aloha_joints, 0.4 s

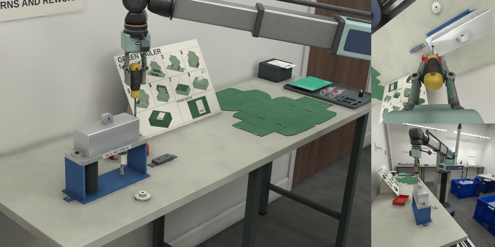R joints 48 98 195 203 0 -98 68, 620 -630 1078, 0 0 -100, 90 -43 0, 31. Torso joints 704. Camera 1678 520 1581, -69 -62 -38, -68 73 5
[0.834, 1.702, 0.195, 0.203, -0.003, -1.705, 1.181, 0.32, 0.704]

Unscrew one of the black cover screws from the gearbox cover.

[0.839, 1.702, 0.195, 0.202, 0.001, -1.702, 2.283, 0.28, 0.704]
